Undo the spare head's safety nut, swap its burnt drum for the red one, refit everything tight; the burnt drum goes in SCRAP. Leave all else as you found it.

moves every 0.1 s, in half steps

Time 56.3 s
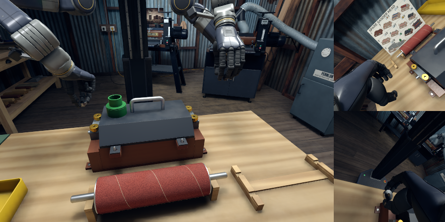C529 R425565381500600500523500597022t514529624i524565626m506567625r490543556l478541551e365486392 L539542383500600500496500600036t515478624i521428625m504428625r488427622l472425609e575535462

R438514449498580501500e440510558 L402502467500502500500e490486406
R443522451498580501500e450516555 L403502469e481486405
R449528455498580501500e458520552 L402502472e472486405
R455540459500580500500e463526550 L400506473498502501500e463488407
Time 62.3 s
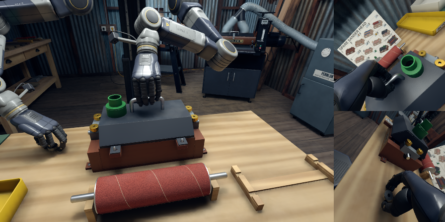C529 R405596362500600501600500493035t515522624i523572625m507572625r490540566l479539560e347504417 L482558368500600500500500600000t516459624i520445625m504451625r488450621l472449609e551534420

hold
hold
L503476501
Rm500501501 L503454503
L504436505e500468471
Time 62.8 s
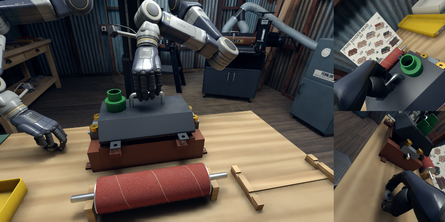C529 R405596362500600501600501493035t515522624i523572625m507572625r490540566l479539560e347504417 L482552368500600500499500600000t516458624i520444625m504451625r488450621l473450609e551533418

Rm499501501 L507428506e502466471
Re500518509 L506450504e500476480
R502500504e500536520 Lt499487495i500509497m500504498e499492494
Re504546523 L501496502
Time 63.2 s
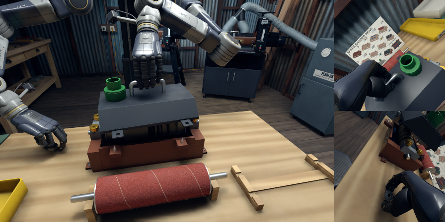C529 R405596362500600500600500493035t515522624i523572625m506572625r490540566l479539560e347508419 L483544368500600500499500600000t516458623i521444625m504451625r488450621l473450609e551528414

Rt500502500i500499500m500498500e505544522 L503496501
R501494502500502500500t500503500e504532518 L527484506
R501486502500506500500t501508499i500497500m500496499r500500499l500501498e500516515 L558472511
R503474503498512501500t501513497i500494499m500493498r500500497l501500497 L590476514
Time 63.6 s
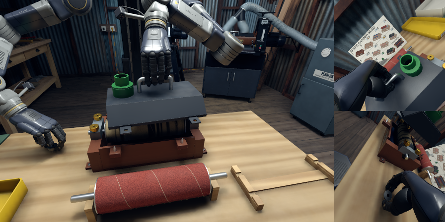C529 R405594362500600501599500490027t516527624i523570625m506569625r490540565l478539559e347514424 L491541369500600500499500600000t516458624i521444625m504452625r488450621l473450609e555528417

R504464505498518501500t501516495i499492498m500492497l501500497 L611490518e572514577
R503454503500524500500t501513497i499493499m500493498r500500497l501501497 L621498520e571516593
R503448501500532500500t499490503i501503502m500504502r500500502l500500502 L621498520e560516598
R504444500500540500500t499486504i501505502r500500502l500500502 L620498518e547516599
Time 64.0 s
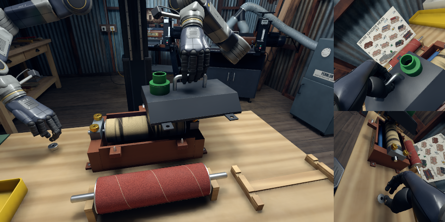C529 R406584362499600500595501469017t516533623i523566625m506565624r490540564l479539557e344508429 L517542372500600500499500600000t516458624i521444625m504452625r488450621l473450609e569531437

R509442500500546500500l500499502 L620498518t498487495r500501500e537514597
R513446499500548500500r500500502l500500501 L621498520e526510591
R516450497500548500500l500500501 L621498520e518506584
R519458498500546500500 L611496518e512502569
